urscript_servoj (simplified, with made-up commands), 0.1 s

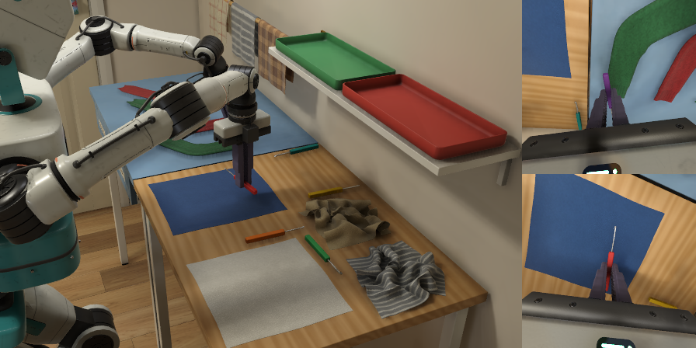R joints 113 -2 -120 59 -54 78 -51, 539 8 830, 0 0 -100, 98 20 0, 10. L joints 109 37 -109 81 -89 76 -120, 613 251 840, 30 8 -95, -28 96 0, 10. Torso joints 198. Base. Camera 96 -1138 1554, 34 80 -50, 92 -39 0
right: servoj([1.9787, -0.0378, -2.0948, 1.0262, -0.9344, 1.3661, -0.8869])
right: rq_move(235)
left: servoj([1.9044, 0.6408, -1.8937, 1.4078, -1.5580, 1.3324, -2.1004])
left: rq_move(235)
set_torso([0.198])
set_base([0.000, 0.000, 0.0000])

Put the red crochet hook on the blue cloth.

right: servoj([1.9674, -0.0659, -2.1016, 1.0155, -0.9288, 1.3438, -0.7965])
right: rq_move(241)
left: rq_move(241)
set_base([0.000, 0.000, -0.0004])
